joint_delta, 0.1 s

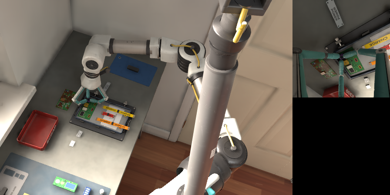R joints 106 30 -103 77 -80 76 72, 656 -66 775, 2 11 -99, -89 46 3, 13, tips 0 -12 167, 11 6 167, -12 7 168. Torso joints 207. Camera -29 344 2037, 37 -42 -83, -62 -77 11

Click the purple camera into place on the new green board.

R500500500500500500500504t500497500i501501500m499501500
